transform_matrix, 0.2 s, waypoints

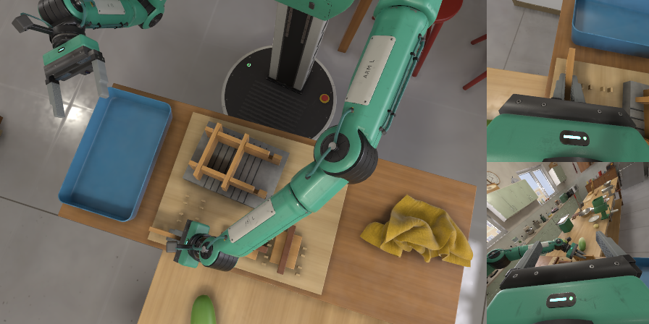R 605 -248 404, 76 65 -7, 58 -72 -38, 110. L 782 -18 71, 12 -71 -69, -99 -16 0, 11. Camera 700 180 1051, -19 -11 -97, -45 90 -2
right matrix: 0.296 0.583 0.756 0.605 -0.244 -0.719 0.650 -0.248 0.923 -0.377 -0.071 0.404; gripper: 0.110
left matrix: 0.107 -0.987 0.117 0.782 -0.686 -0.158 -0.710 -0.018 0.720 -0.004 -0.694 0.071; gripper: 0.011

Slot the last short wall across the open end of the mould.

right matrix: 0.295 0.584 0.756 0.605 -0.243 -0.720 0.650 -0.248 0.924 -0.376 -0.070 0.404
left matrix: 0.126 -0.983 0.134 0.779 -0.683 -0.184 -0.706 -0.016 0.719 -0.003 -0.695 0.100; gripper: 0.000
